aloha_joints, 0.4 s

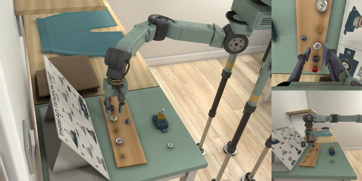R joints 15 95 -86 71 -86 96 -41, 805 224 68, -1 0 -100, 99 14 -1, 39. Torso joints 609. Camera 969 1082 885, -21 -75 -63, -98 20 9
[0.256, 1.655, -1.504, 1.246, -1.507, 1.668, -0.711, 0.32, 0.609]

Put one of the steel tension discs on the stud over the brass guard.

[0.258, 1.641, -1.516, 1.254, -1.523, 1.646, -0.709, 0.32, 0.609]
